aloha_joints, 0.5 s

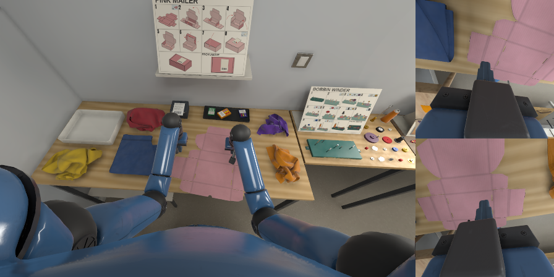R joints -18 11 100 -4 -100 17, 523 -84 183, 21 0 -98, 0 -100 0, 0. L joints -3 14 97 0 -111 3, 512 192 180, 0 0 -100, 0 -100 0, 0. Torso joints 804. Base. Camera 102 9 918, 55 5 -83, 9 -100 0
[-0.059, 0.237, 1.700, 0.002, -1.936, 0.060, 0.00, -0.317, 0.197, 1.749, -0.065, -1.745, 0.301, 0.00, 0.804, 0.000, 0.000, 0.000]

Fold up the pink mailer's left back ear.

[-0.067, 0.233, 1.711, -0.002, -1.941, 0.067, 0.00, -0.311, 0.189, 1.762, -0.061, -1.747, 0.296, 0.01, 0.804, 0.025, 0.043, -0.089]
